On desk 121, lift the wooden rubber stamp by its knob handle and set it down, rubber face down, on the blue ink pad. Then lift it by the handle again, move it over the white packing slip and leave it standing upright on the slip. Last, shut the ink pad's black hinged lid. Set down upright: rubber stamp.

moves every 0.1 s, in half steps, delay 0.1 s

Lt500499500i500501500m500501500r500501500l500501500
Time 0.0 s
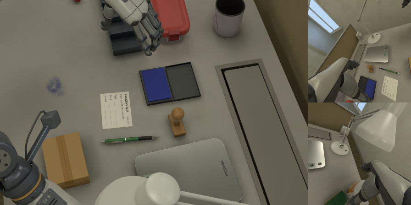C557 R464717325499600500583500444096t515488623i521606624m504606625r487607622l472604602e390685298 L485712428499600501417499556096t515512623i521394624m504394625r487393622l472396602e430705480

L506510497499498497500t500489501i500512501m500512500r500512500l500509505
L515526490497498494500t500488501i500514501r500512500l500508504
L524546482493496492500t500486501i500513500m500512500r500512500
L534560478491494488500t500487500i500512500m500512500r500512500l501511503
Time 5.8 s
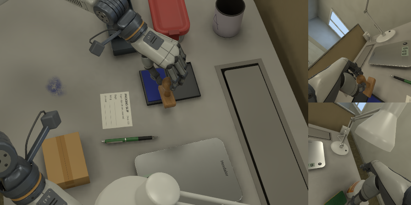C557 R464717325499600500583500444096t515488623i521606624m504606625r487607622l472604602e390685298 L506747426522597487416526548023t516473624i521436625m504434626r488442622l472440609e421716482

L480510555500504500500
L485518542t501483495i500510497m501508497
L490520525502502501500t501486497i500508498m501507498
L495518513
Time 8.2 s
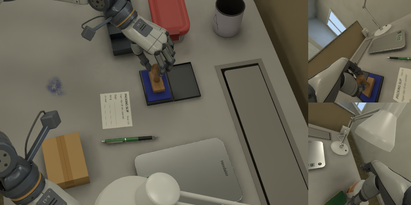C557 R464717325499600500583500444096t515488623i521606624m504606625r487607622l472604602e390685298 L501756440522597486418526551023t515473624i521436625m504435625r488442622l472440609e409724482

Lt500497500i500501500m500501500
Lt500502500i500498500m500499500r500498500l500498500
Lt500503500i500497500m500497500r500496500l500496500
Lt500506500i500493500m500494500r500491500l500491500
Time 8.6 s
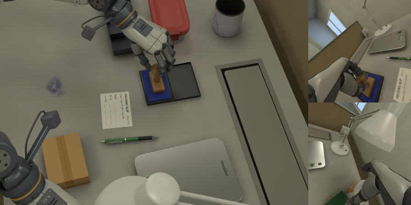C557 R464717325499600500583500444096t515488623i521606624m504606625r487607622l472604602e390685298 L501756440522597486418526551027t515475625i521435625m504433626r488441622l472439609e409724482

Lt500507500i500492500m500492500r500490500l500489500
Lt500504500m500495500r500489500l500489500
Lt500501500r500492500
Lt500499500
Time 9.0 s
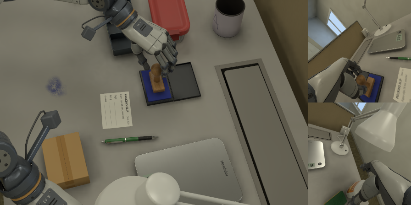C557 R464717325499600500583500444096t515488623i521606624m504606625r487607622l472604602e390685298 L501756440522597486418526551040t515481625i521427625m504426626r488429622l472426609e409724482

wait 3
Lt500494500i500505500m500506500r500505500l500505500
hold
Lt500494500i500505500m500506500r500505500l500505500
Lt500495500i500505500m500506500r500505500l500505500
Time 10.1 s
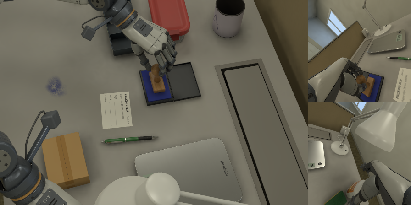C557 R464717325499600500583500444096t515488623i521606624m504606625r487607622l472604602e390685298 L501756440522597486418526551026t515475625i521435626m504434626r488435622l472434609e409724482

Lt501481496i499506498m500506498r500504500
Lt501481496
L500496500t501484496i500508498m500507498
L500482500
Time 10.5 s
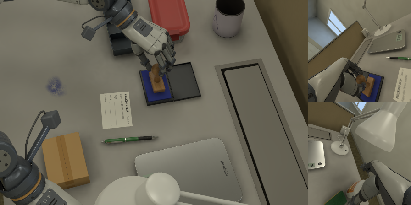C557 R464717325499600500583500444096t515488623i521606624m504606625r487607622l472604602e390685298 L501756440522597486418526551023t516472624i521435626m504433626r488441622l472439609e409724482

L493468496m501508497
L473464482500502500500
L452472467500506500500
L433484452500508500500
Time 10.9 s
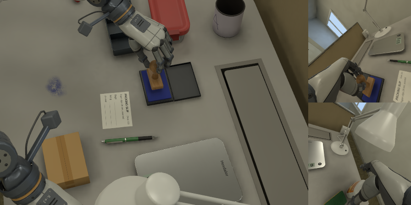C557 R464717325499600500583500444096t515488623i521606624m504606625r487607622l472604602e390685298 L498750438522597486418526551023t516472625i521435626m504433626r488441622l472439609e408723483

L421498445500508500500
L426506448498508499500t501482495i499509497m500509497
L437514457500506500500t501480494i499510497
L456526468500504500500t501479493i499511496m501510496
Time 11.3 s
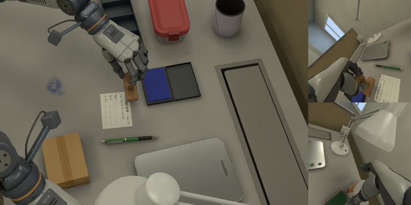C557 R464717325499600500583500444096t515488623i521606624m504606625r487607622l472604602e390685298 L483749427522596485421526556023t516472625i521435626m504433626r488441622l472439609e399727482

L473534479499504502500e476504498
L485530489t500483495i500509497m501509497
L493522496t500486496i500507498m500508497
hold
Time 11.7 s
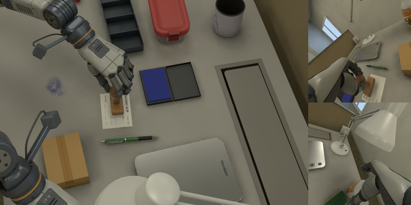C557 R464717325499600500583500444096t515488623i521606624m504606625r487607622l472604602e390685298 L475755422521597484423526558022t516472624i521436625m504433626r488441622l472439609e393729481

Lt500485496
L500500500
hold
L500502500
L500506500
L500510500
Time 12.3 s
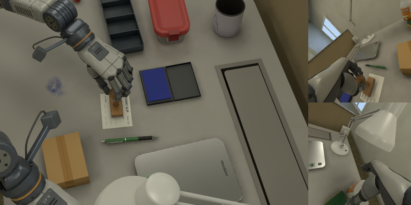C557 R464717325499600500583500444096t515488623i521606624m504606625r487607622l472604602e390685298 L475756422521597484423526558023t516472624i522436625m503434626r488441622l472439609e392729481

L502510501
L502510501
L500510500
L500512500
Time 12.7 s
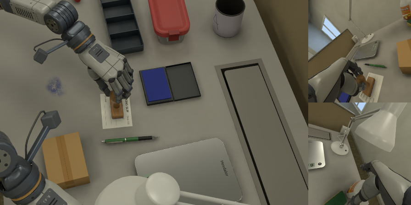C557 R464717325499600500583500444096t515488623i521606624m504606625r487607622l472604602e390685298 L475759422521597484423526558023t516472624i522436625m503434626r488441622l472439609e392729481

L500500500t500483495i499508498
Lt500483495i499509497m501509497
Lm501510497
hold
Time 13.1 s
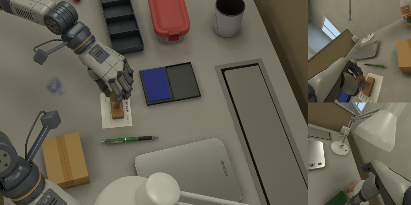C557 R464717325499600500583500444096t515488623i521606624m504606625r487607622l472604602e390685298 L475759422521597484423526558022t515472624i521435625m503433626r488441622l472439609e392729480

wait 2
Lt500484495i499508498m501509497
Lt500493498i500504499m500504499
Lt500501500i500499500m500499500
Lt500502500i500497500m500497500r500497500l500497500
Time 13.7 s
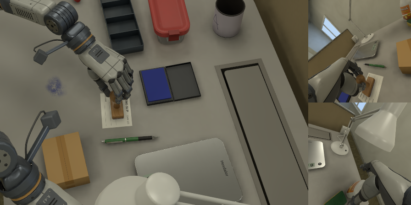C557 R464717325499600500583500444096t515488623i521606624m504606625r487607622l472604602e390685298 L475759422521597484423526558023t515473624i521435625m504433626r488441622l472439609e392729481

Lt500504500i500495500m500495500r500495500l500495500
Lt500510500i500490500m500491500r500490500l499485500
Lt500508500i500493500m500494499r500489500l499486500
Lt500505500r500489500l501490500
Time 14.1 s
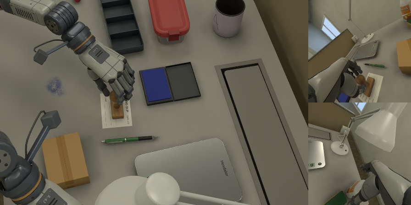C557 R464717325499600500583500444096t515488623i521606624m504606625r487607622l472604602e390685298 L475759422521597484423526558038t515479624i521427625m504425626r488433622l471429609e392729481

Lt500501500
Lm500501500
hold
L500486500
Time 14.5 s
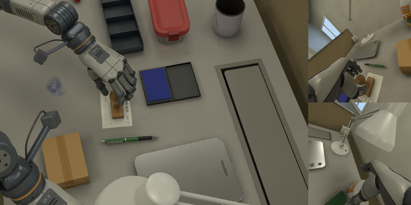C557 R464717325499600500583500444096t515488623i521606624m504606625r487607622l472604602e390685298 L475759422521597484423526558042t515482624i521425625m504425625r488424622l473422609e392729481

L500468500
L502454504
L506450506500500500500
L509456508
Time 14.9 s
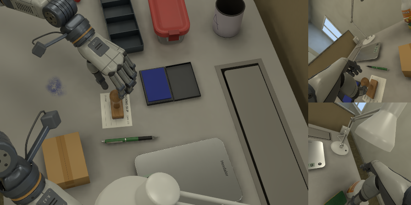C557 R464717325499600500583500444096t515488623i521606624m504606625r487607622l472604602e390685298 L476751423521597484423526558042t515482624i521425625m504425625r488424622l473422609e394728481

L513464510
L512478507
L505492503
hold
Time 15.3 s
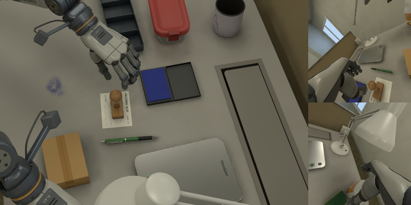C557 R464717325499600500583500444096t515488623i521606624m504606625r487607622l472604602e390685298 L478745424521597484423526558042t515482624i521425625m504425625r488424622l473422609e398726483

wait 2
Lt500501500i499497501m500502499
Lt500509501i498488502m501514492r500509496l500503500
Lt500520501i496478501m501528474r501527482l503519495
Lt500526499i495476498m502528462r502534462l507537476
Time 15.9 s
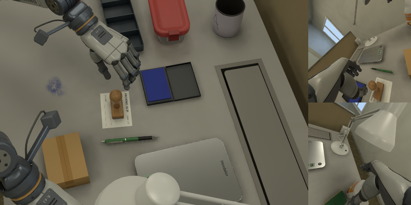C557 R464717325499600500583500444096t515488623i521606624m504606625r487607622l472604602e390685298 L478745424521597484423526558049t515491626i519412627m505441614r488437616l473429609e398726483

Lt500521497i496482496m501514464r502523456l506534459
Lm500504476r502509468l503516460
Lm501501489r501501486l501503477
Lm500501495l500499490
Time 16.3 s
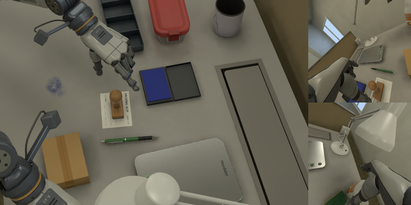C557 R464717325499600500583500444096t515488623i521606624m504606625r487607622l472604602e390685298 L478745424521597484423526558071t515511623i515395624m506456577r490460572l479462566e398726483

Lt500499501i500502501r500499495
L509502505500496500500t500484501i500518499
L522504513500488500500t500483498i500518498
L539504520499478502500t500486497i500513495
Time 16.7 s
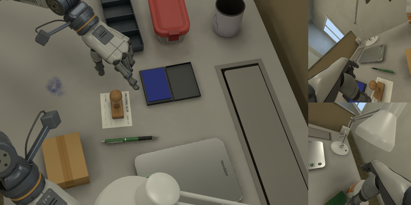C557 R464717325499600500583500444096t515488623i521606624m504606625r487607622l472604602e390685298 L479745425521597485421526556056t515503624i515407625m506457574r490460567l479461560e398726483

L549506526499472502500t500491491i501512484
L558508531501466503500t501489485i501511486
L565510535501464503500t501489487i501510490
L567510536502462501500t501489491i501509497
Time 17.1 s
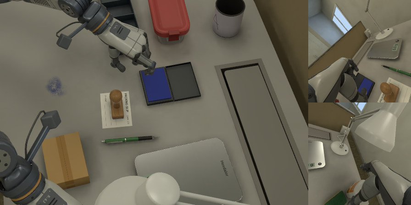C557 R464717325499600500583500444096t515488623i521606624m504606625r487607622l472604602e390685298 L491747431522597490410524537031t516487612i516423609m506457574r490460566l479461560e404726482

L565508535502462501500t501490497i502512500
L567512536501462503500t501488499i501511500e550484494
L570520538501462503500i501505500e552480493
L570532538500464500500i500504500e550482490
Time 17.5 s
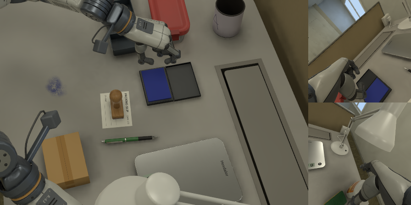C557 R464717325500600500583500444096t515488623i521606624m504606625r487607622l472604602e390684298 L506750440522598497403522510012t517473607i518436608m506457574r490460566l479461560e415724481

L569546536500468500500t500497500i500501500e547486486
L563558532500474500500t500504499i501505498m500499499r500500499l500500499
L553562528500480500500t500500499i500501500m500499500r499500500
L539558520500486500500i500503499
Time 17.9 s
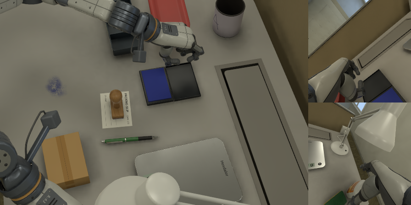C557 R464717325499600500583500444096t515488623i521606624m504606625r487607622l472604602e390684298 L520760448521598502403521488008t517471606i519439607m506457574r490460566l479461560e426720477

L529548514500492500500t501493498i501506498m500500498r500500498l500499498
L520538509500494500500t500499500i500501499m501500500r501500500l501500500
L513526505t500496499i500503499m500500499r500500499l500500499
L508514502500498500500t500501502i499496502m500500502r500500501l500500501
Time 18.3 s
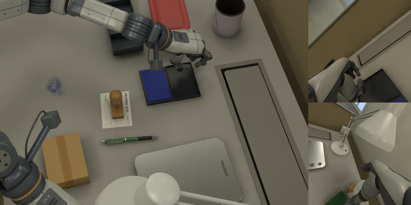C557 R464717325499600500583500444096t515488623i521606624m504606625r487607622l472604602e390684298 L526770451520598504404521481003t518467605i519442606m506456573r490460565l479461559e430724473

L503506502t500500501l500500501
hold
hold
hold
L500504500
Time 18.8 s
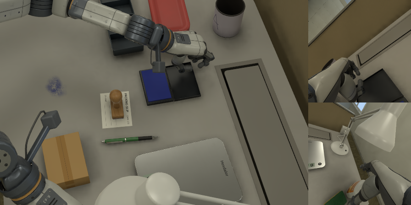C557 R464717325499600500583500444096t515488623i521606624m504606625r487607622l472604602e390685298 L527771451520598504404521481004t518467606i518439608m506456574r490460566l479461560e431725471

L502508501
L502510501
L502510501
L502512501
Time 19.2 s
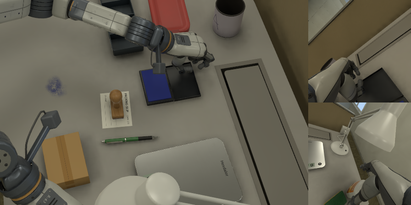C557 R464717325499600500583500444096t515488623i521606624m504606625r487607622l472604602e390685298 L528773452520598504404521481004t518467606i518439608m506456575r490460566l479461560e431726471

L502512501
L502510501
L500510500
L500512500
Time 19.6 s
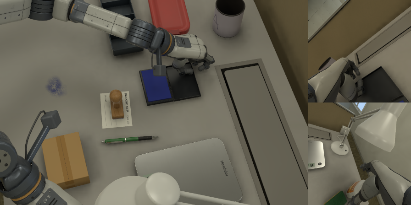C557 R464717325499600500583500444096t515488623i521606624m504606625r487607622l472604602e390685298 L528775452520598504404521481004t518467606i518439608m506456575r490460566l479461560e431727470

L500512500
L500500500
hold
Lt500501501
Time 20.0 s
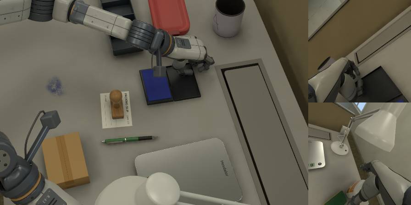C557 R464717325499600500583500444096t515488623i521606624m504606625r487607622l472604602e390684298 L528776452520598504404521481004t517467606i518439608m506456575r490460566l479461560e431727470

hold
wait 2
Lt500495500i500505500
hold
Li501505500
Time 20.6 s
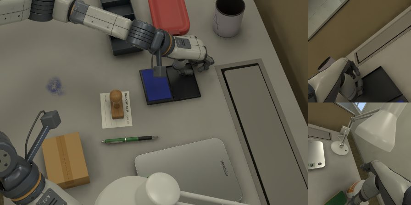C557 R464717325499600500583500444096t515488623i521606624m504606625r487607622l472604602e390685298 L528776452520598504404521481002t517465607i518441608m506456574r490460566l479461560e431727470

Li501506500
hold
Lt500498499i500504499
L500498500t500498500
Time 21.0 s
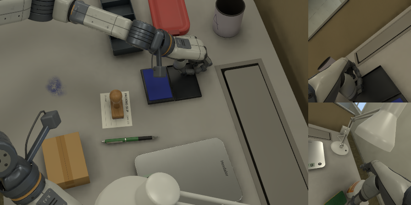C557 R464717325499600500583500444096t515488623i521606624m504606625r487607622l472604602e390685298 L528776452520598504404521481000t517463607i519448608m506456574r490460566l479461560e431727470

L497492501t500501500
L497484501501498498500t500499499i500503499m500500499r500500499l500500499
L494474499502498492500t501498498i501504498m500500497r500500497l501500497
L490466497503500483500m500500497
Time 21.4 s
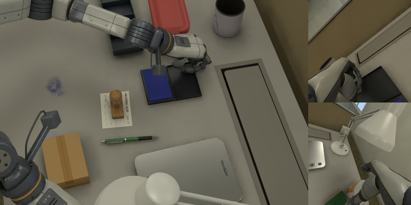C557 R464717325499600500583500444096t515488623i521606624m504606625r487607622l472604602e390684298 L527772452523597505405524480000t518462606i519450608m506457573r490460565l479461558e430726471

L486464496505500480500t500497499m500500497r500500497l501500497
L481464496505500480500m500500497r500500497l500500498
L475464495505500480500m500500497l500499498
L467466493505500480500m500500497r500499498
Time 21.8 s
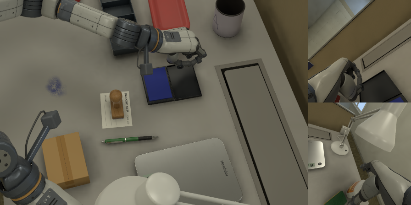C557 R464717325499600500583500444096t515488623i521606624m504606625r487607622l472604602e390685298 L524765451536593508409537481000t517461606i520450607m506456570r490460561l479461555e424728473

L466472492505500480500m500500497l500499499
L464478491505500480500t500498499i500501499m500500499
L463484492505500480500
L465490493505500480500m500500501
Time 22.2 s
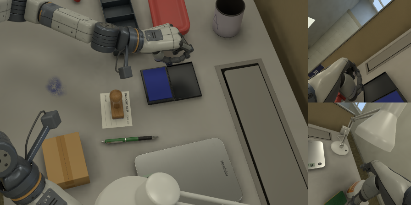C557 R464717325499600500583500444096t515488623i521606624m504606625r487607622l472604602e390684298 L517759449551586511416552483000t517461606i520450607m506456567r490459560l479460554e414733474

L472494493503500479500i500502499e452528486
L478498494504500481500l500500501
L486500496504500489500
hold
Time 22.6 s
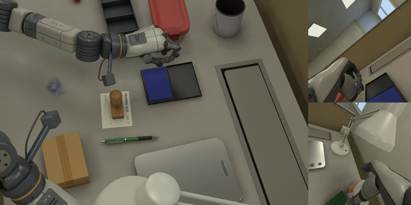C557 R464717325499600500583500444096t515488623i521606624m504606625r487607622l472604602e390684298 L511757448562577513425564484000t517461606i519449607m506456568r490459560l478460555e404740472

hold
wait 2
L511508502498500508500r500500501
L520514505495502516500t501500500i500499500m500500502r500500502l501501501
L531520506493502524500t500504500i499493500m500501503r500501503l500500502
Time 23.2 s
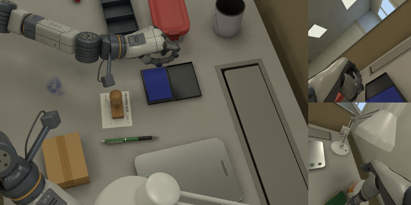C557 R464717325499600500583500444096t515488623i521606624m504606625r487607622l472604602e390684298 L512758448561578513424563484000t517461606i519449607m506456568r490459560l478460555e404740471

L535524507492502530500t500506501i499490500m500502504r500502503l500500502
L540526507494502534500m500501504r500501503l500500502
L542528508493502535500l500500502
L539528509493500533500r500500502
